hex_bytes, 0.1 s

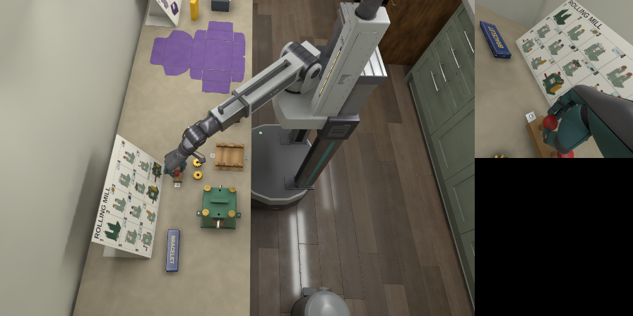R -185 1302 609, 0 100 0, -88 0 -48, 24, tips 15 28 122, 24 68 123, 6 68 123, -9 31 77, -18 32 69. Base. Camera 1370, 6 88 47, 100 -6 0

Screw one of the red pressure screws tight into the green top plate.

8008007DA800800800E6280280C8097FD7F38008007F07FC8017FE7E780B7FC7EA800800800
